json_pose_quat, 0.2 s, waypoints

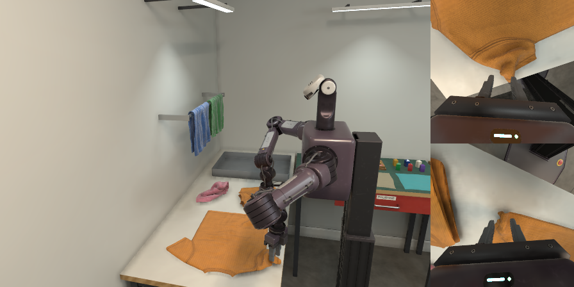R 310 -173 856, 5 1 -100, -44 90 -1, 34. L 230 181 853, 4 -2 -100, -44 -90 0, 37. Base. Camera 151 1306 1713, 26 -92 -31, -96 -26 -4
{"right": {"position": [0.310, -0.173, 0.856], "rotation": [0.024, -0.225, 0.974, 0.001], "gripper": 0.034}, "left": {"position": [0.230, 0.181, 0.853], "rotation": [0.003, 0.974, -0.226, 0.021], "gripper": 0.037}, "base": [0.000, 0.000, 0.000]}

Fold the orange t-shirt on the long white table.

{"right": {"position": [0.310, -0.171, 0.859], "rotation": [0.020, -0.297, 0.955, 0.001], "gripper": 0.033}, "left": {"position": [0.231, 0.181, 0.856], "rotation": [0.001, 0.954, -0.298, 0.019], "gripper": 0.035}}
